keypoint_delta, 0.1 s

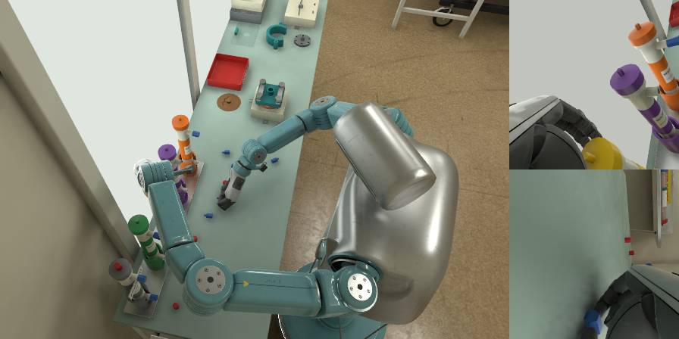R -91 1253 701, -61 79 6, -10 0 -99, 6, tips 17 31 106, 18 61 108, 7 43 74. L -257 973 584, 0 100 0, 64 0 -77, 43, tips 14 -17 124, 22 -74 125, 4 -76 125. Base. Camera 1254, 2 83 55, 100 -3 0

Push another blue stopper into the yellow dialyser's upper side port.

R500500500499501495500501506t502513493i503488493m500500497 L500500500491500511509500489t504464489i499522494m500515495 B500500500
